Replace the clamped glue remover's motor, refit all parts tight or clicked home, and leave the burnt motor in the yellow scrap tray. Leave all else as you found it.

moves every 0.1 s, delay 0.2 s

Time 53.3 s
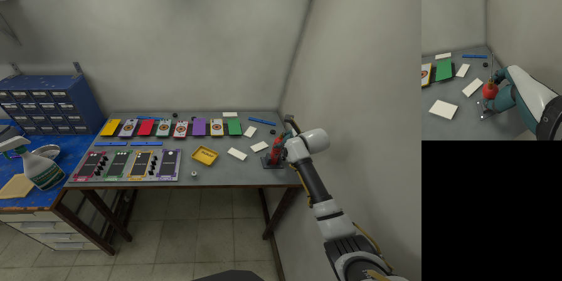C544 R574639392455584531557500582034t516521624i523570625m506571625r490542557l478541552e583620278 E487542

R500498500501490501500i499492498
R500498499501496500500
R500498499500498500500t499521495
Rm500490497
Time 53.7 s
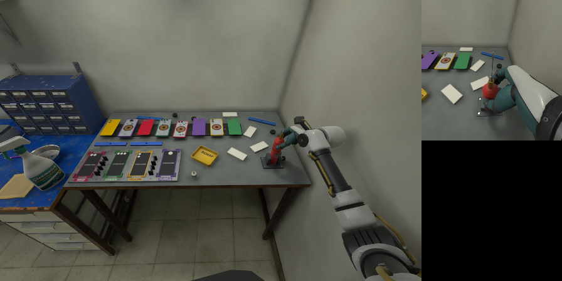C544 R574639392448584516531500595034t516522624i523570625m506571625r490542556l478542551e590614281 E487542

R500498499
hold
R500496499t500520495i500493498m499491497
R500494499t500518496i500494499m499492498
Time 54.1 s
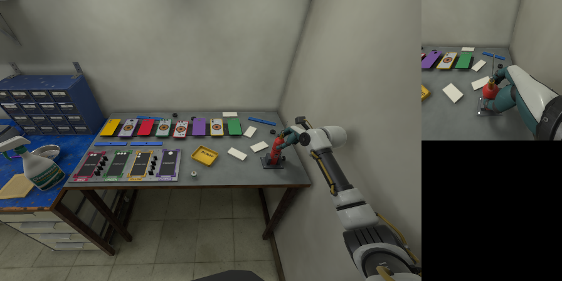C544 R574639392447584515528500596034t514522624i523570625m507571625r490542556l478542551e590614281 E487542

R500493499t500517496
Ri499495499
Rt501516497
R498497499t501515497
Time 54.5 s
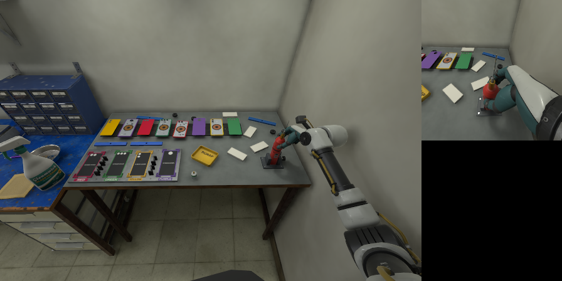C544 R575638392447584515528501596034t514522624i524570625m506572625r490542556l478542551e590613281 E487542

hold
hold
R499497499
R498492499500500498500
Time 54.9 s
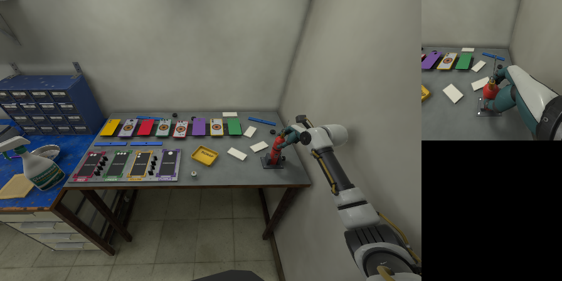C544 R574638392447584515528500596034t514522624i524570625m506572625r490542556l478542551e590613281 E487542

R498485499499500497500
R497480499
R497478498500500499500
R489477496500497499500
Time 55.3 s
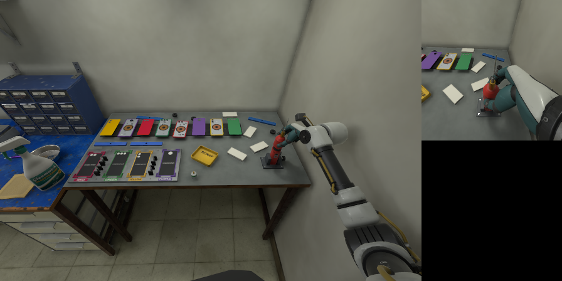C544 R574635392449585515528500596034t514522624i524570625m506572625r490542556l478542551e590613282 E487542

R478478494500493499500
R462486491500488500500
R450494488500484500500t502514497m500492498
R444498487500482500500
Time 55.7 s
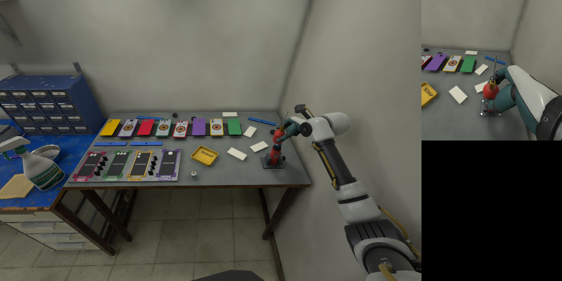C544 R571628391450585513526500597034t514522624i524570625m506572625r490542556l478542551e590612284 E487542

R445501487500482500500
R448511487500484501500
R453522489500486501500
R464535491500488500500
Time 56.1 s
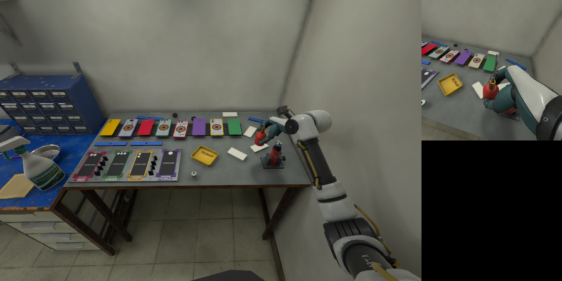C544 R548627385448586500500500600034t514522624i524570625m506572625r490542556l478542551e579617287 E487542

R473545493500491500500
R480551494500494500500
R483551495501495500500
R488545496501497500500
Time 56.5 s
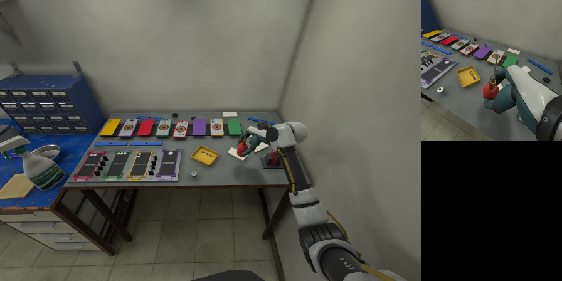C544 R532641381449585490482501598034t514522624i524570625m506572626r490542556l478542551e567624285 E487542

R493538497500498500500
R497527498
R499516498t501511498i500496499m500494498
R499506499t500504500i500499500m500498500
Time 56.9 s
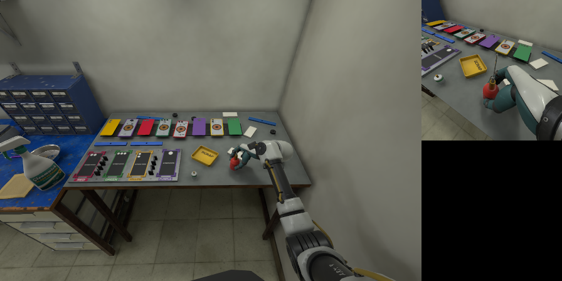C544 R527661380449585488477500597034t514522624i524570625m506572626r490542556l478542551e560628282 E487542

Rt500499500i500501500m500501500
Rt500497500i500503500m500503500
R500498499t500495500i500505500m500505500
Rt500492500i500508500m500508500r500500503l501498502
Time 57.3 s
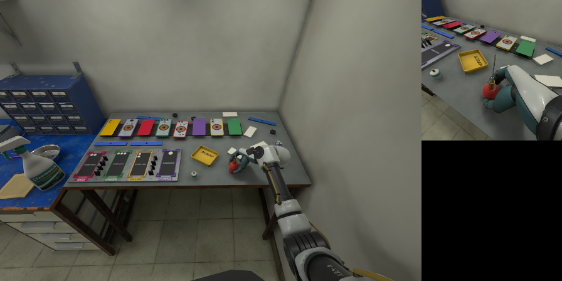C544 R527666380449585487476500597036t514521625i524571625m506572626r490542556l478542551e559628282 E487542

Rt501494500m500506500r500499504l500499503
Rt501497500m500503500r500498507l501498506
Rr500499504
Rr500500503l500500502
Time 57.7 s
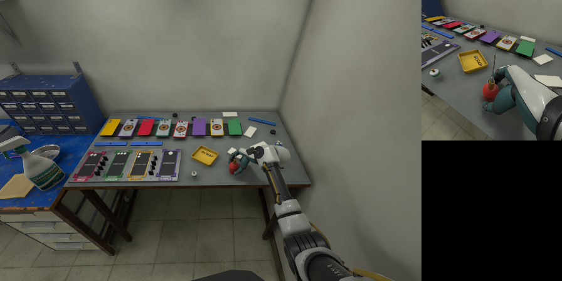C544 R527666380449585487477500597051t514513625i524578625m506580626r490542559l478540553e559628282 E487542

Rr500500502l500500502
hold
Rr500500502l501499502
Rr500500502
Rl500500501
R501496499t500495500i500507501m500505500r500499501
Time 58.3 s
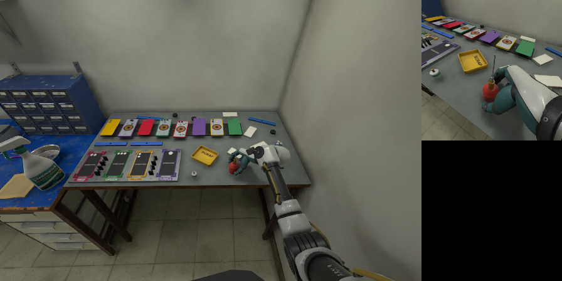C544 R527666380449585487477500597052t515513625i524580625m506581626r490541565l479539559e559628282 E487542

R511489501t500492500i500510501m500509500
R521481504t500492500i500508500
R527476506
R526476505
R516484503
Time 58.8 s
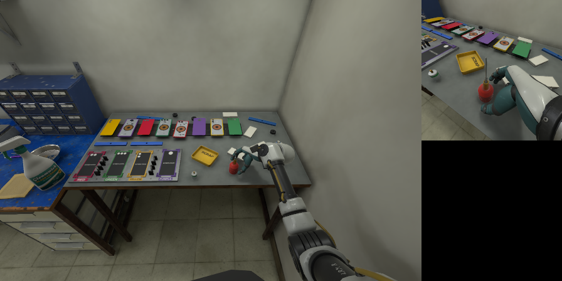C544 R532662381449585487477500597067t515506625i524588626m506588626r490540566l478539559e563626283 E487542

hold
hold
R498498499
hold
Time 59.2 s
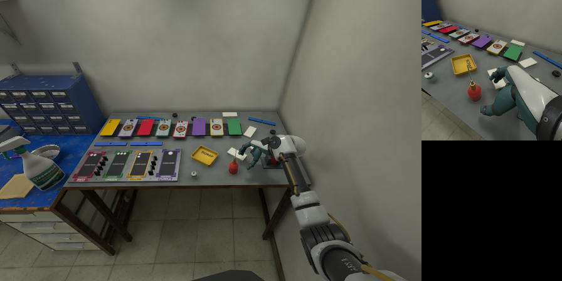C544 R539656383449585487477500597070t515504625i524589626m506590626r490540566l478539559e569623285 E487542

Rt500498500i499503500m499494498
Rt500493500i496508500m499477490
Rt500488499i493513499m499462473
Rt500487498i493513498m500463460
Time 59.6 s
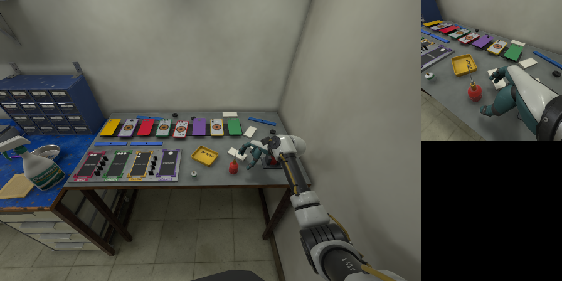C544 R539656383449585487477500597070t515503625i523591626m506586624r490540566l478539559e569623285 E487542

Rt500490498i496508498m499479463
Ri498504499m500493478
Rt500498500i498501500m501498490
Rm501499495
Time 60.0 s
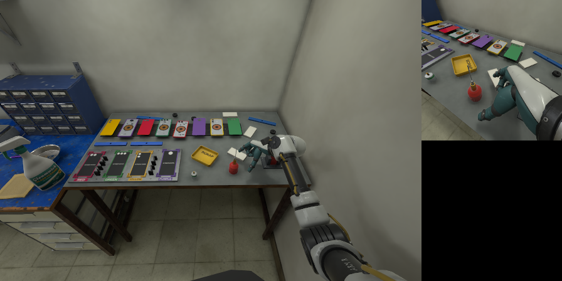C544 R539656383449585487477500597070t515490623i517605624m505545585r490540566l478539559e569623285 E487542

hold
R501492499501500499500t500516501i499489501
R505480500501500497500t500512502i500483499
R512466502502500494500t500512500i500484496
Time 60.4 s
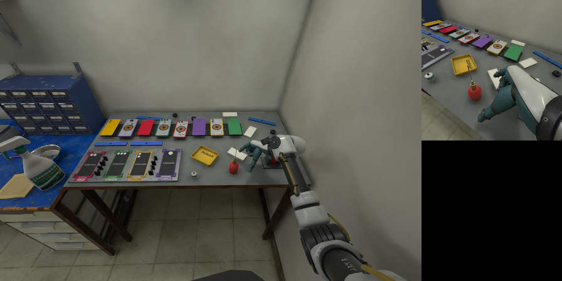C544 R539656383449585487477500597071t515488623i515605624m506544574r490540566l478539559e569623285 E487542

R519453504502500491500t500508495i500486485
R530455507503500486500t500510488i501488484
R541467510505500481500t501512483i502490488
R550482512506500477500t501510486i501497496
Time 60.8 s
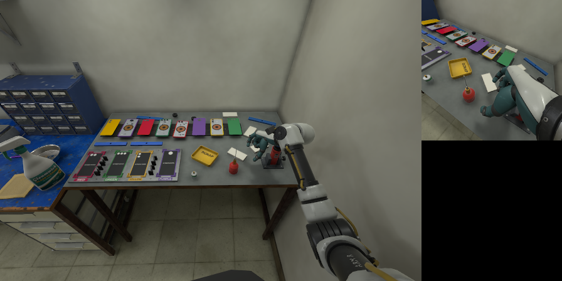C544 R545641385458590490477500597041t515506622i515581615m506544574r490540566l478539559e573620287 E487542

R553492512507500476500i500497500
R545499510506500479500t500504497
R529504507504500486500i500499500
R514505503502500492500t500504500i500497499m500500499r500500499l500500499
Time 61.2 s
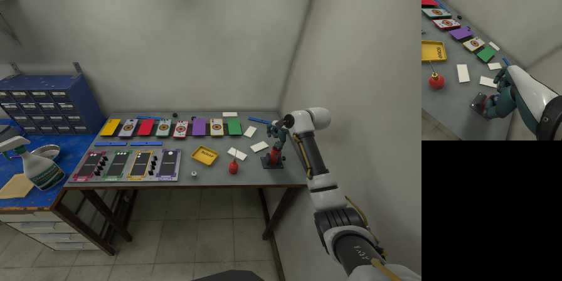C544 R568636390489599499477498597026t516518606i516575608m506544574r490540566l478539559e577615292 E487542

Rt500501500i500498499m499500500l501500500
Rt500503500i501495499m500500499r500501498l501500499
Rt500500501i500501500m500500501r500500501l500500501
hold
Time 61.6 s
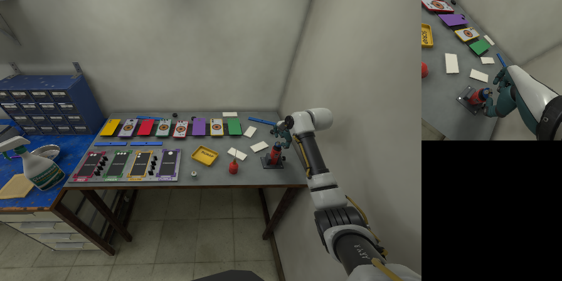C544 R574638392499600501477498597022t516520606i517572607m506544574r490540565l479539559e577614292 E487542

Rt500499500
hold
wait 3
R500501499500490500500
R500505499500481500500
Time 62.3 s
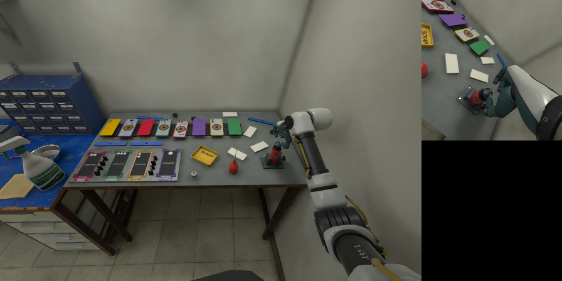C544 R574638392499600502477498597023t516520606i517573607m506544574r490540566l478539560e577614292 E487542

R501506499501479500500
R500507498501482500500
R500507499500489500500
R499507499500496500500
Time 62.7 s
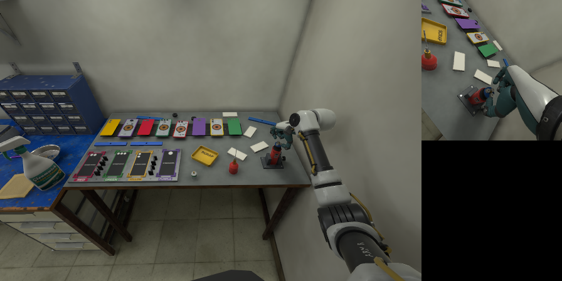C544 R574640392499600501457498590023t516520606i517573607m506544574r490540566l478539560e579612293 E487542

R499505498
R499501498
hold
hold
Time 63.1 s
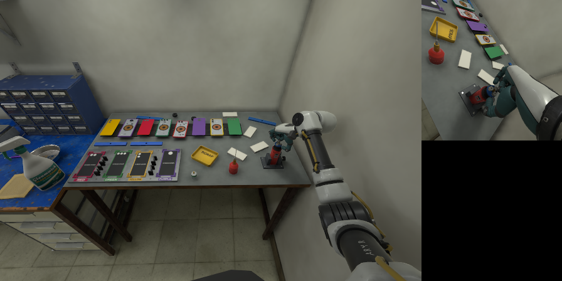C544 R574644392499600501448498585023t516520606i517573607m506544574r490540566l478539560e579611294 E487542

Rt501506500i500495501
Rt501508500i500497500r500500499
Rt501508498i501493498m500500498r500501498l501500498
Rt501504500i501495500m500500499r499500500l501500500
Rt499495500m500500501
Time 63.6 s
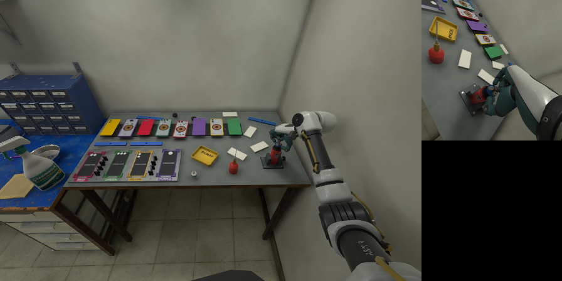C544 R574644392499600502448498586019t517523606i517571608m506544574r490540566l478539560e579611294 E487542

Rt500502499i501495499m500500499r500500499l500500499
Rt501511495i502489494m500500497r500500497l500500497
Rt502519493i503484491
Rm500500497r500500497l501500497
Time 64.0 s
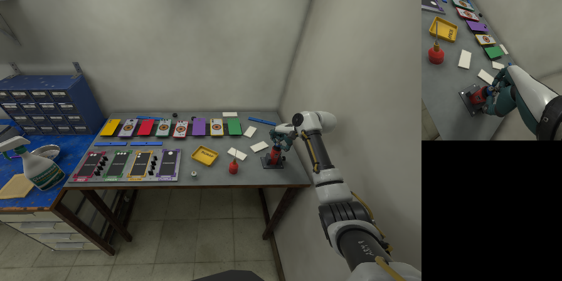C544 R574643392499600502448498586016t517524606i518567608m506544574r490540566l479539559e579611294 E487542

Rt501514495i502486494m500500497r500500497
Rt500511496i501487495m500500497l501501498
Rt501513496i502485494m500500497r500500497l500500498
Rt501515494i503483492m500500497l500500498
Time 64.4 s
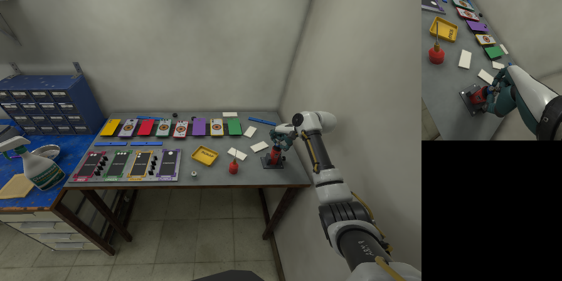C544 R574643392499600501448498586011t518528605i518566606m506544570r490540562l479539556e579611294 E487542

Rt502517492i504482490m500500497r500501497l500500498
R500498499t501517493i503483491m500500497l500501498
R500496499t501513495i503485493m500501498
R500494499t500510496i501488495r500502499l500501499
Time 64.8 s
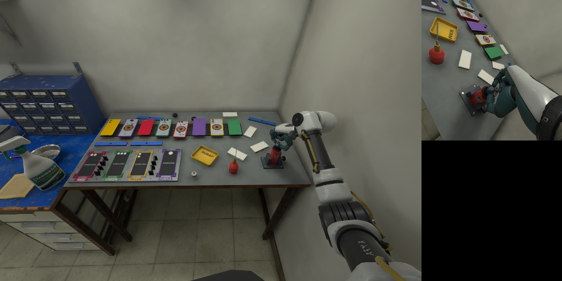C544 R574643392499600502448498585011t518528606i518565607m506544566r490540559l479540553e579611294 E487542

R500493499t500507497i502491496m500500501r500502500l500501500
R499492499t500504497i501494497m500500502r500501501l500500501
R499490499t499501498i500497498m500499504r500499503l501499503
R499489499
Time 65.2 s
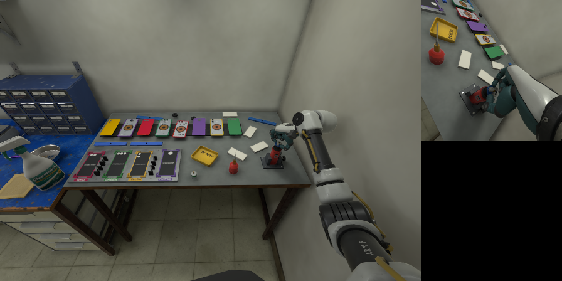C544 R574643392499600501448498586012t518528607i518565608m506545564r490542557l478541552e579611294 E487542

R499490499m500500504r500499503l501499503
Rl500500502
R499492499m500500502r500500502
hold
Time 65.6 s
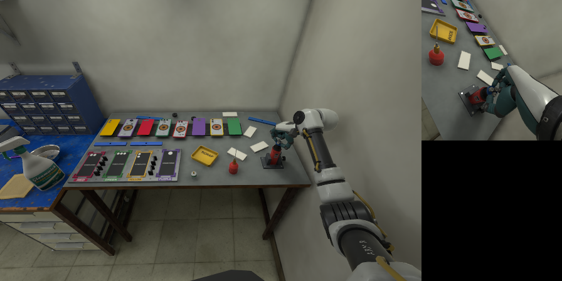C544 R574641392499600501448498586012t517527607i517566608m506544568r490541560l479540554e579610294 E487542

hold
hold
hold
hold
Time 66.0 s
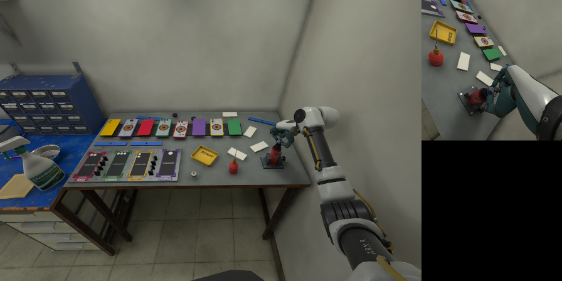C544 R574639392499600502448498586012t517527606i517566607m506544570r490541562l479540556e580610295 E487542

hold
R496491497i501496499m500500499r500500499l500500499
R491486495500502500500m500500498
R478488490500506500500r499500498l500500498
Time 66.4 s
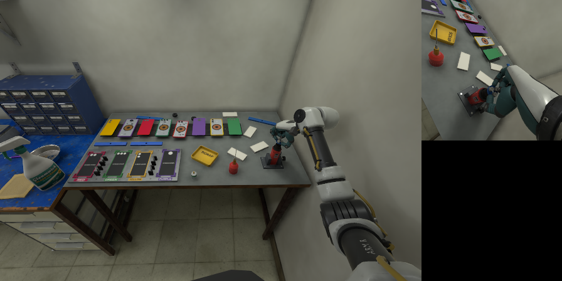C544 R574639392499600502448498586012t517527606i517566607m506544570r490541562l479540556e580610295 E487542

R465496485500510500500m500500498
R458500483500511500500r500501498l501501499
R458502484500511500500m500501498l501501499
R461509485499511500500r500501498
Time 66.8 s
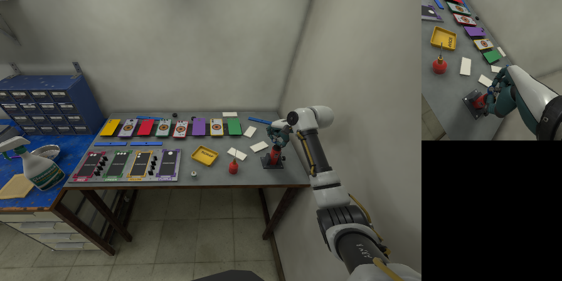C544 R566636389499600502455498589012t517527606i518566608m506544568r490541560l478540554e577614292 E487542

R466519486499510500500l500500499
R475529490500507500500m500500499
R484537493500504500500l500500499
R490540495500503499500m500500499
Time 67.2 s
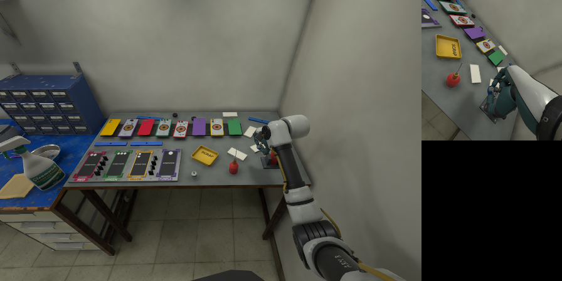C544 R550640383499600501470498595013t517527606i518566608m506545566r490542559l479541553e563624287 E487542

R491542495
R490540495500502500500
R492537496
R495531497501501500500
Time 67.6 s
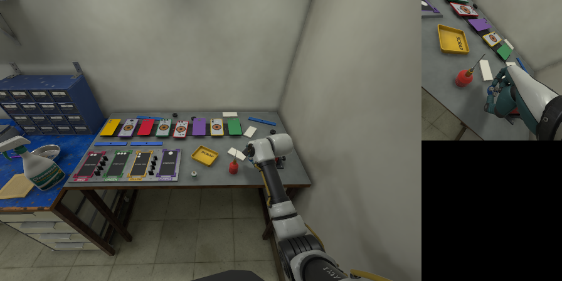C544 R545658380500600501475499597013t517527606i518566608m506545565r490542558l478541552e555630280 E487542

R497524499501501500500
R499514499
R500508499t500501499i500497499r500500499
Rt500501500i500499500r500500499
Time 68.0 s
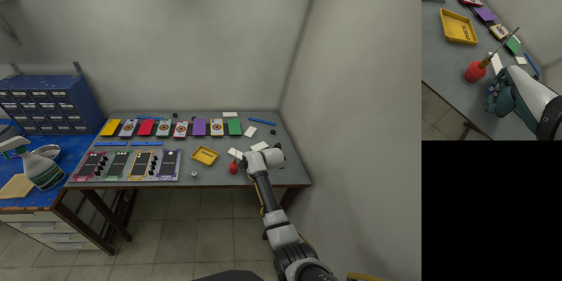C544 R543672380499600502477498597013t517527606i518566608m506545565r490542558l478541552e552632277 E487542

Rt500499500i500501500r500500501
R499498499t500496501i500503500r500500501
Rt500494501i500505500
Rt499494500i499506500m500499504r500499503l500499503
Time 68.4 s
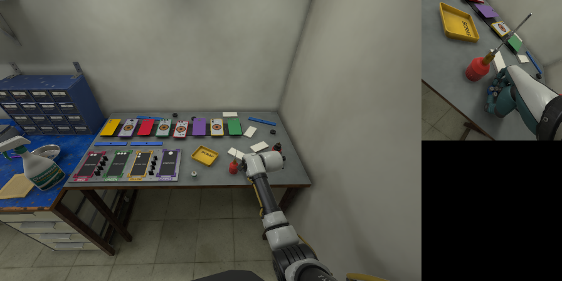C544 R543674380499600502477498597014t517527606i518567608m506545565r490542558l478541552e551632276 E487542

Rt499495500m500500506r500498503l500499504
Rm500499507r500498504l500499503
Rt500499500m500500505r500499503
Rt501501500l500500502
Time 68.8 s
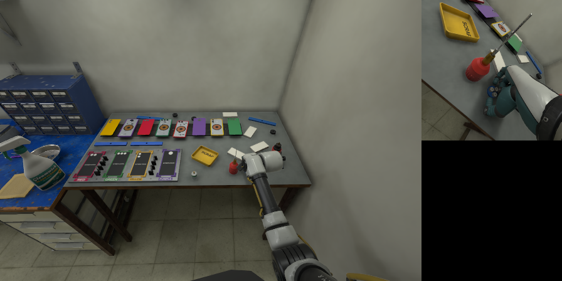C544 R543674380499600502477498597022t516521607i517572608m506544567r490541560l478540554e551632276 E487542

Rm500500502r500500502
Rt500501500r500500502
Rl501500502
R499498499r500501502
R499493499
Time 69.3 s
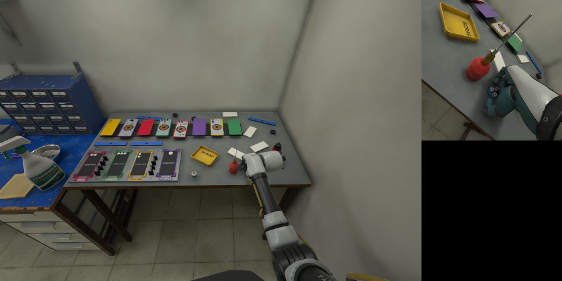C544 R543674380499600502477498597023t517520607i517574608m506544574r490540565l478540558e551632276 E487542

R499487499
R500479499
R500475499l500499500
R499477499
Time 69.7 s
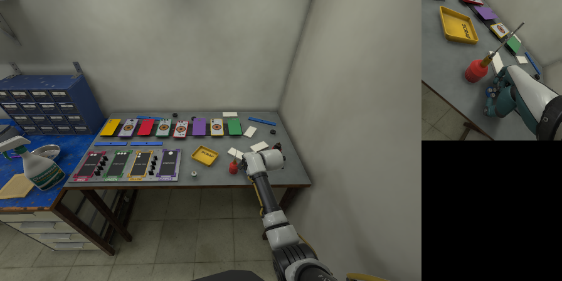C544 R543672380499600502477498597023t516521607i517574608m506543574r490540566l479540559e552632276 E487542

R499482499
R500490499
hold
hold
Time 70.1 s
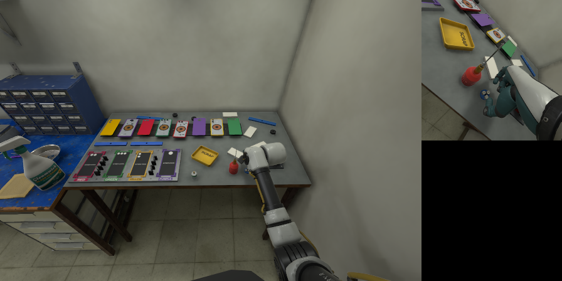C544 R543663380499600502477498597023t516521607i517574608m506543574r490540566l479539559e552632278 E487542

hold
Rt500499501i500501502m500500501
Rt501495508i500507510m499501511
R499498499t503484515i502519516m499513533
Rt502474515i504525513m499543547
Rt498473508i506522505m501557537
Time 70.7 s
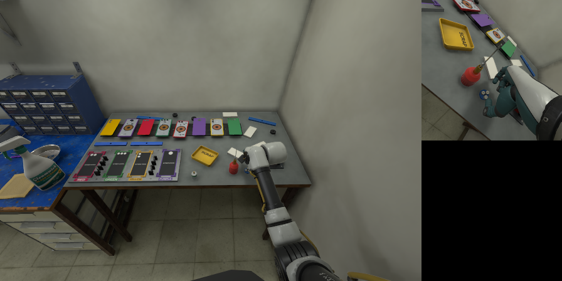C544 R543663380499600502477498597028t517517612i516579615m506543581r490540566l479539559e553631278 E487542

Ri503509501m501544516
Ri503505500m501526502
Ri502502500
hold
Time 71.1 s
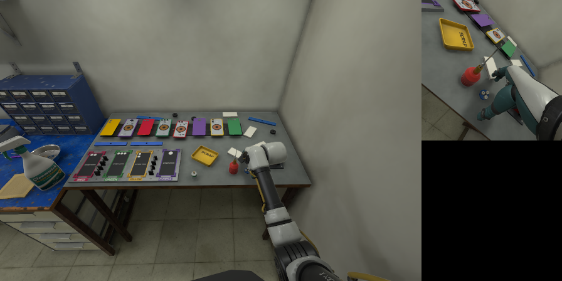C544 R543663380499600502477498597096t516489623i522604625m506598625r490540566l479539559e553631278 E487542

R499496499t499510501i501493501m500493500
R501487500t499516501i500488501m500488500
R504475501t500515501i500487501m500488500
R508460502t500512500i500489500m500488500
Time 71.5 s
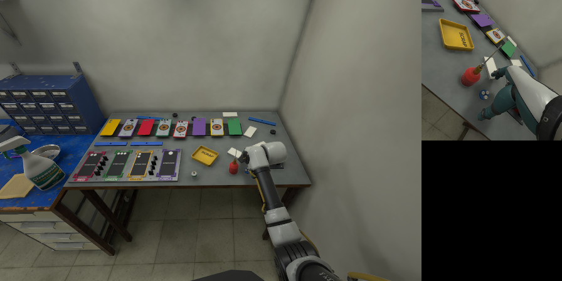C544 R543662380499600502477498597093t515493624i524601625m506601625r490540566l479539559e553631278 E487542

R510450503t500513500i500489500m500488500
R513446505t500514500i500490500m500488500
R518449506t500512500i500489500m500488500
R530460510501500500500t500509500i500489500m500488500
